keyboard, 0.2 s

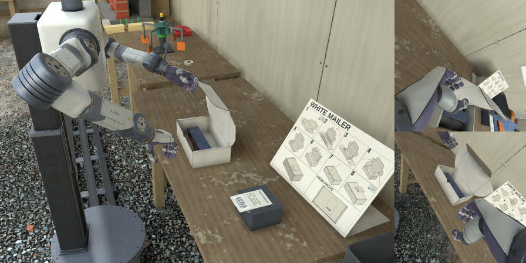R -120 739 1055, 6 99 8, 65 -10 75, 32, tips 15 23 124, 20 70 126, 4 70 126, -12 71 121, -28 73 109. L -17 669 1514, 50 9 -86, -76 -43 -49, 33, tips 15 -23 124, 21 -70 125, 4 -71 126, -12 -71 122, -27 -73 109. Base. Camera 883, 0 52 86, 100 -1 0

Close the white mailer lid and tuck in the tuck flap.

R> d18 r5 w6 i2 e1 j3 L> d1 r2 w10 i3 e3 j1
